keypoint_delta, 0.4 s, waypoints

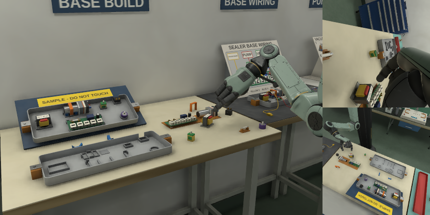R 233 357 1092, -51 79 33, -61 -6 -79, 54, tips 20 6 148, 20 106 150, 8 53 90, -13 48 80. Base. Camera 439, -1 31 95, 100 2 0

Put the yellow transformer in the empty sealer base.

R504507499483489504492493497t500500500i500500500m500500500r500500499
